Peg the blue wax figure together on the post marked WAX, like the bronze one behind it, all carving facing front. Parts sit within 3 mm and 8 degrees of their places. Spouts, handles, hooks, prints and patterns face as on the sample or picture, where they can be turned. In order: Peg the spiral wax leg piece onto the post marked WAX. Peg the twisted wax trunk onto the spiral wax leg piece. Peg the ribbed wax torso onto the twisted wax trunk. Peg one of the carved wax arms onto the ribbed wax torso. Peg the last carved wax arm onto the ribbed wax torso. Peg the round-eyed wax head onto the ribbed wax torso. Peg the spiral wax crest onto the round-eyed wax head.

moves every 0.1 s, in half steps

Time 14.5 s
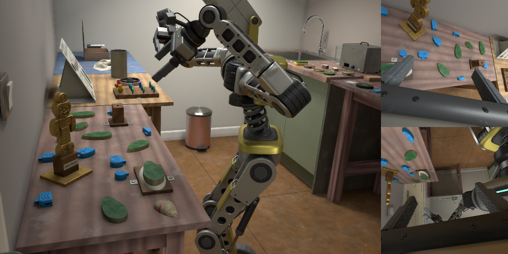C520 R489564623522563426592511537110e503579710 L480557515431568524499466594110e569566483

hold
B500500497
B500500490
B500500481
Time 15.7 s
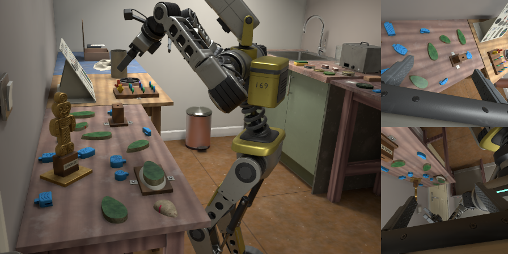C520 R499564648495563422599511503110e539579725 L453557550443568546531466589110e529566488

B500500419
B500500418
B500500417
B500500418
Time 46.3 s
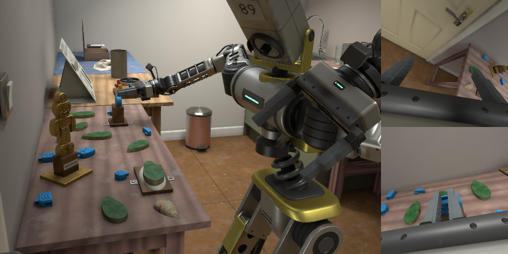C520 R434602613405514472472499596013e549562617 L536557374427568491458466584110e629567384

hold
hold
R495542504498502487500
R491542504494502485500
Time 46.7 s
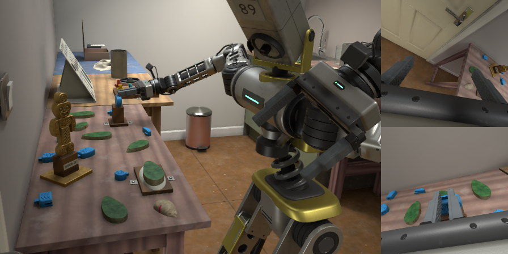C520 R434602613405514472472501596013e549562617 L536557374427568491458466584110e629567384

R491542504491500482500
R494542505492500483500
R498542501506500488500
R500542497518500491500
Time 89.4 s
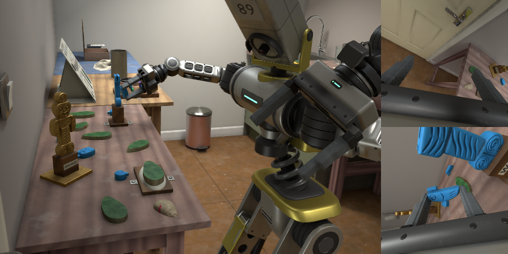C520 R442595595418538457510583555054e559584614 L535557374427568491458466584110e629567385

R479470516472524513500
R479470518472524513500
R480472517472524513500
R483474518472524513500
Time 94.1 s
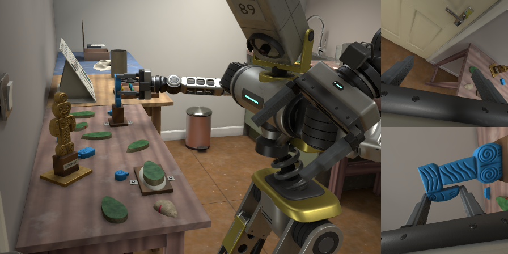C520 R435590604401500488500600499054e561592611 L535557374427568491458466584110e629567385

R499508506500500497500
R500502503500502500500
hold
hold
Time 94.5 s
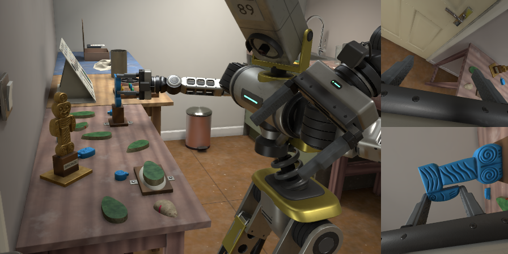C520 R435590604401500489500600500054e562592611 L535557374427568491458466584110e629567385

hold
R500502503500500500514
hold
R500500500
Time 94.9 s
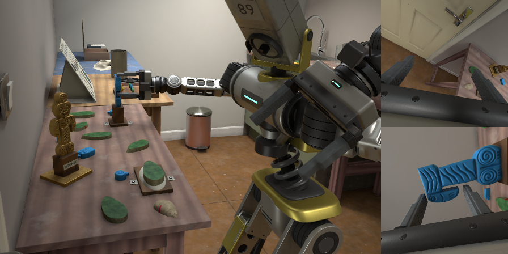C520 R435590605401500489500600500068e562593611 L535557374427568491458466584110e629567385

hold
hold
hold
R513500500
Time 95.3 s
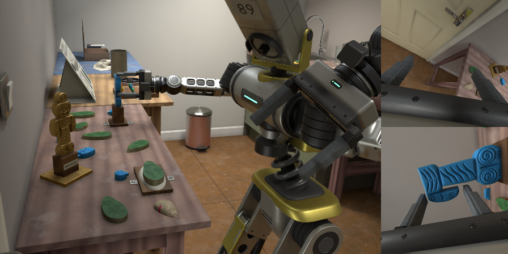C520 R435590605401500489500600500068e562592611 L535557374427568491458466584110e629567385

R527500502502500499500
R538500504503498498500
R541502501507494492500
R528504494513488488500
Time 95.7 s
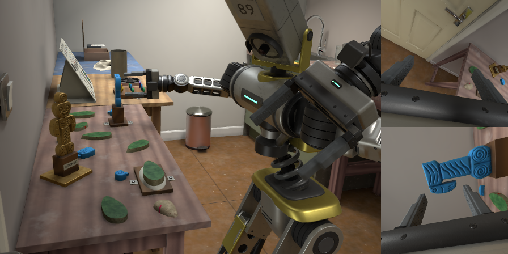C520 R443590605401504486504600503068e568594608 L535557374427568491458466584110e629567385

R509506486518482481500
R488510471522480479500
R476516458524480479500
R474522442524480479500
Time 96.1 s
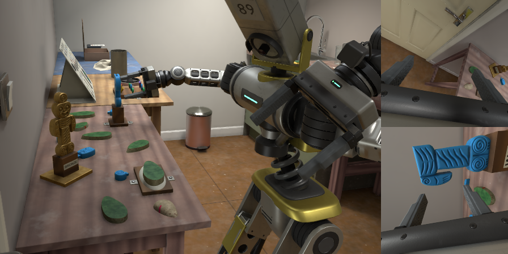C520 R441592600405519475515597519068e565584612 L535557374427568491458466584110e629567385

R476524435524480479503
R480526430523478480500
R481528432523478480503
R481530434524478482500
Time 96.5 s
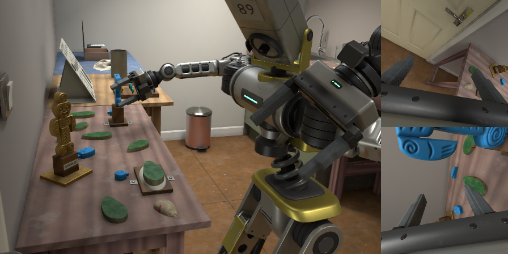C520 R436599584415541465525588541072e554571616 L535557374427568491458466584110e629567385

R477530437524478482500
R472528443525480483500
R466530448525480483500
R461530455525478483500
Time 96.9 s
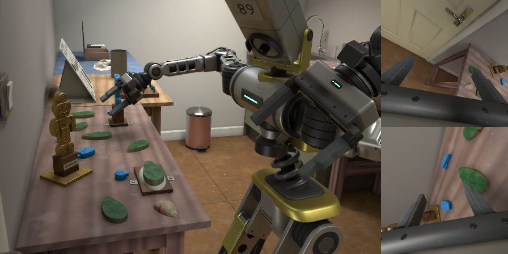C520 R429605572427557462528575560072e539566617 L535557374427568491458466584110e629567385

R454530459525478483503
R449530466525478483500
R444532472528480484500
R436532478529480485500
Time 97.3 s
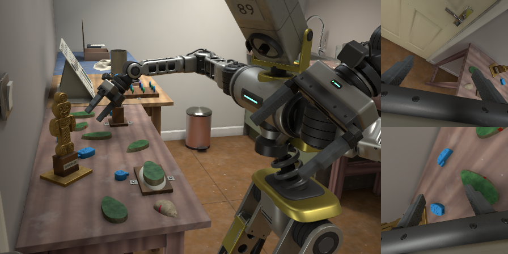C520 R418612565441573464525558578075e519568614 L535557374427568491458466584110e629567385

R434532482528480487500
R432532484526478485500
R432530486528480487500e407504443
R434528489528480487500e412498436
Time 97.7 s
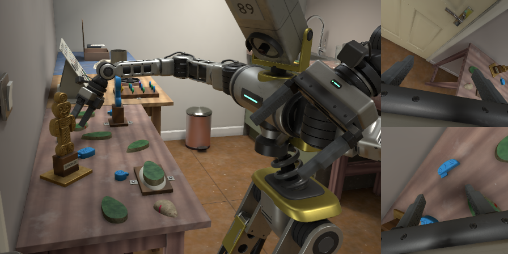C520 R403619561455585472517539591075e498571603 L535557374427568491458466584110e629566385

R442524496530480487500
R448520501530480487500
R453514508530482487500
R463510511532482489500
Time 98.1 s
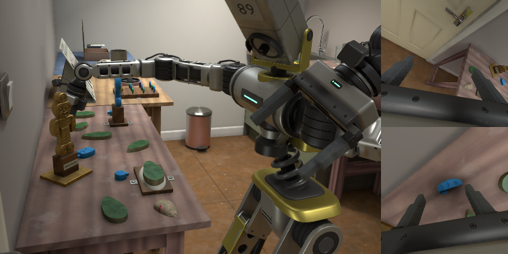C520 R393622562467593486505517598075e483570588 L535557374427568491457466584110e629566385

R473506511530482490500
R486504508526486491500
R494504505520490493500
hold
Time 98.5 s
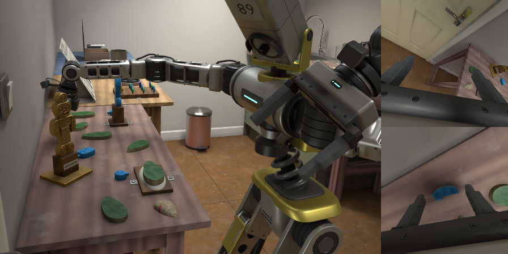C520 R390624563474597499496500600075e476569577 L535557374427568491457466584110e629566385

hold
hold
R497514500
R497530500
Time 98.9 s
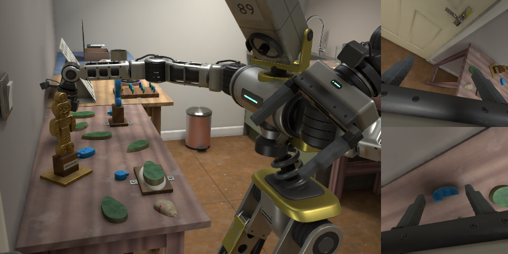C520 R390625563474596499496500600075e475569576 L535557374427568491458466584110e629566385

R496536498
R494532499
R496522498
R498516501
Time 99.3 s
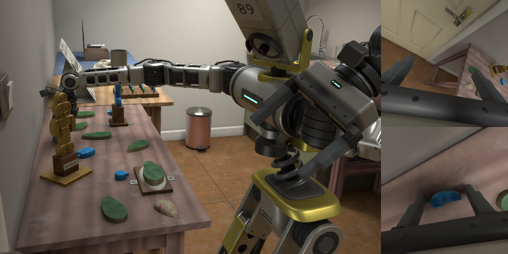C520 R389631563474596499496500600075e474573575 L535557374427568491458466584110e629566385

R500508500
hold
R500500500
R500500500500498500460
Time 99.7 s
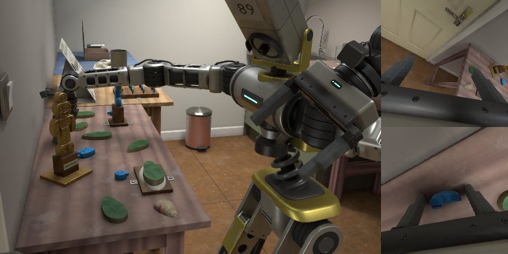C520 R389632563474596499496500600073e474573575 L535557374427568491458466584110e629566385

R500500500500498500460
R500500500500500500460
R500500500500502500490
R500500500500500500490
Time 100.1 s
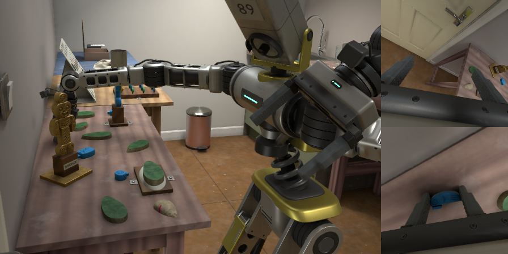C520 R389632563474596499496500600054e474573575 L535557374427568491458466584110e629566385

R500500500500500500490
hold
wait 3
R500488500
R501474502498502501500
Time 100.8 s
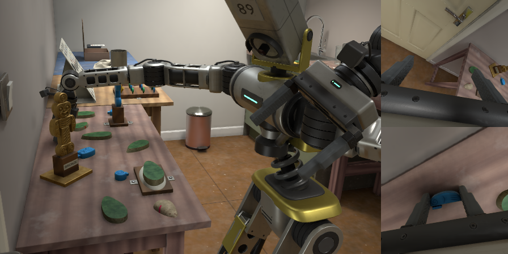C520 R389631563474596499496500600054e475573575 L535557374427568491458466584110e629566385

R510456510492508503500
R521446524485516506500
R531438544478522511500e550478583
R536436561477524513500e563478583
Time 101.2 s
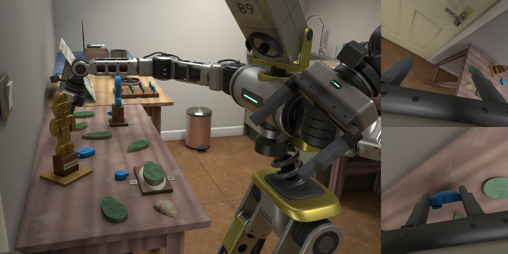C520 R394619570467594491508512599054e481569586 L535557374427568491458466584110e629566385

R532434571477524513500
R520432576476526515500
R508426574476526515500
R506426574476524515500
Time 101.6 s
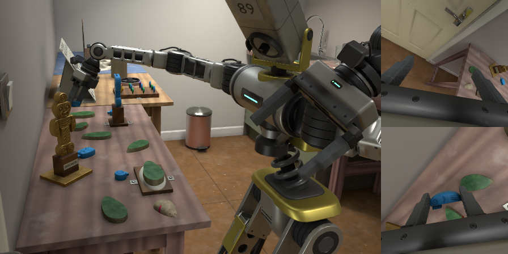C520 R398604585455587483524530592054e493566599 L535557374427568491458466584110e629566385

R504428572478524517500
R505432569479524518500
R506436568479524518500
R511442564479522518500
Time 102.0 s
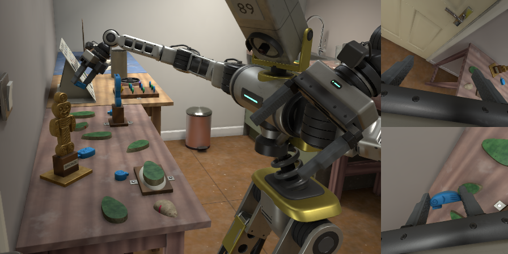C520 R399589600440577479534548581054e500565605 L535557374427568491458466584110e629566385

R515450559479522518500
R518458554478522521500
R525468549478522521500
R529474545478522521500
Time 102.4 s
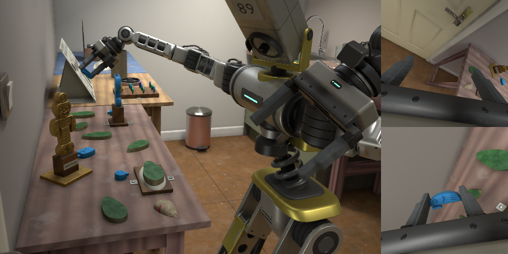C520 R404581612426564478537566566054e511566611 L535557374427568491458466584110e629566385

R535482539478520521500
R538490534478518521500e575512526
R543498530477518523500e578518521 Le499504496
R545500529478518524500
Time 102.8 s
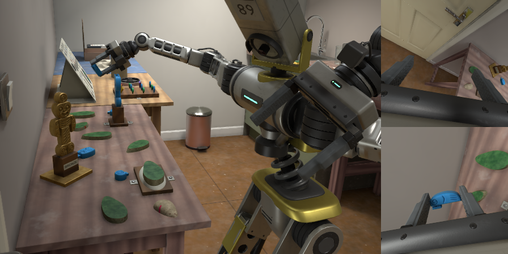C520 R412579619414547481533581549054e526569616 L535557374427568491458466584110e629567384

R546502528478518524500
R547506525477518523500
R544508519475518524500
R541508511477516525500
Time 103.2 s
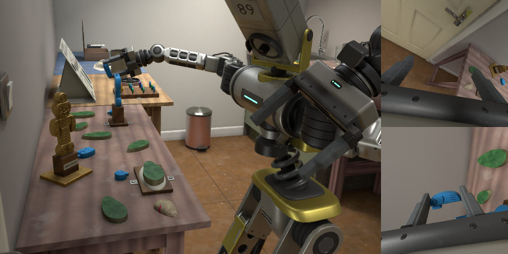C520 R422580624405528487523593530054e543573617 L535557374427568491457466584110e629567384

R536510505477514525500
R533512500475514524500
R525512496475514524500
R519508496477514525500
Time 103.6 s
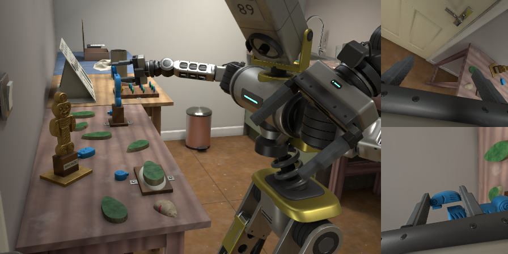C520 R428583624401508494508599511054e553581616 L535557374427568491458466584110e629567384

R512504496480510520500
R505500496485506514500
hold
hold
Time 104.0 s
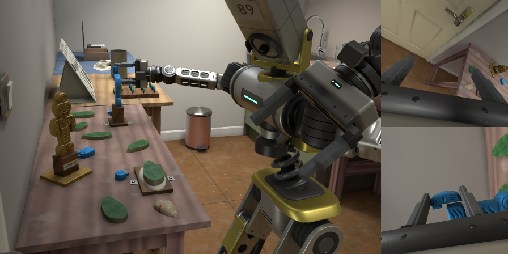C520 R429583623400499498499600502054e555588614 L535557374427568491458466584110e629567384

R500500500500500500500
hold
R502502499
R504504495
R504506492
R502506493500502500500
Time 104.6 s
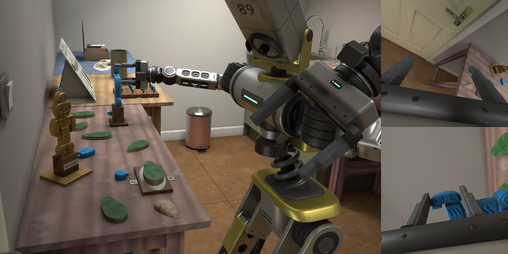C520 R430584622400499498499600502054e556589613 L535557374427568491458466584110e629567384

R500506497
R500506500
R500506500
R500506500
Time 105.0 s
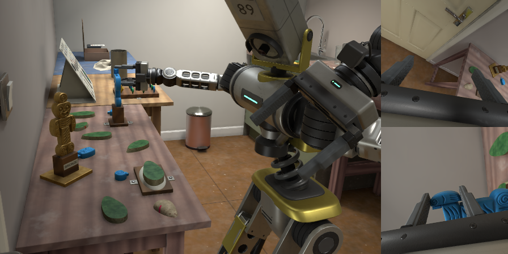C520 R430585622400499499499600502054e556589613 L535557374427568491458466584110e629567384

R500510500
R501516502502500499500
R500520500
R500518500
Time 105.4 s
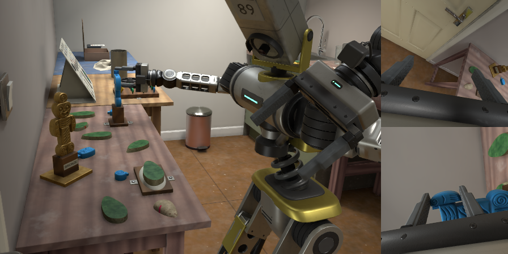C520 R430587622400498499498600502054e556592612 L535557374427568491458466584110e629567384

hold
hold
hold
R498520501501498494500
R498526501
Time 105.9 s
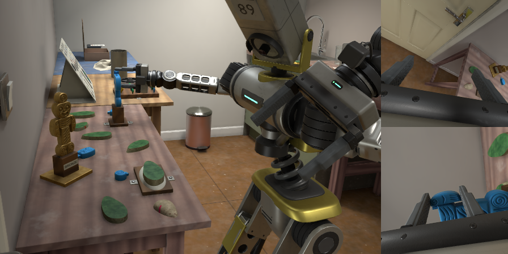C520 R430587622400498499498600502054e556593612 L535557374427568491458466584110e629567384

R500532500502498493500
R500536500503498490500
R500538500
R500536500501498492500
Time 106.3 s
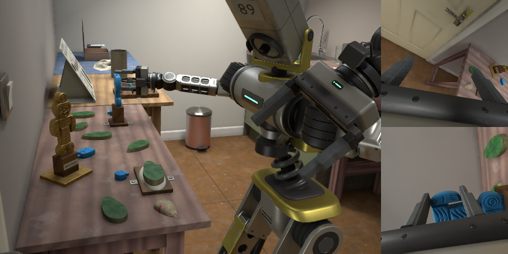C520 R430590622400500498500600502054e556594612 L535557374427568491458466584110e629567384

hold
hold
R499524498501498494500
R500516497499498496500
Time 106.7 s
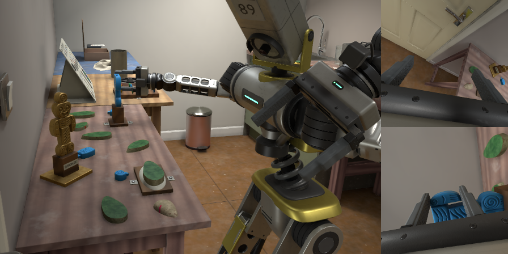C520 R430590622400499498499600501054e556596611 L535557374427568491458466584110e629567384

R500508497499498496500
R500504497499498498500
R500502497
R500502497
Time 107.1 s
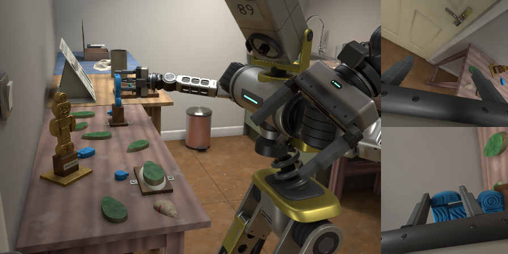C520 R430590622400499498499600500054e556595611 L535557374427568491458466584110e629567384

hold
hold
R500502497500498500514
hold
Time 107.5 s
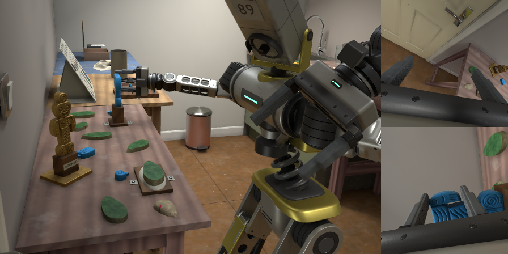C520 R430590622400499497499600500068e556596611 L535557374427568491458466584110e629567384

hold
hold
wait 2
R513500500
R526500501
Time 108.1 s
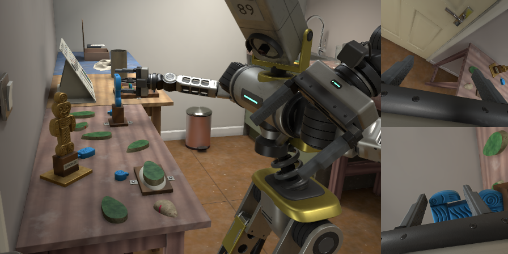C520 R431590622400499497499600500068e557596611 L535557374427568491458466584110e629567384

R538502501495500496500
R542506506490500493500
R533516517479500488500
R517528530471500485500
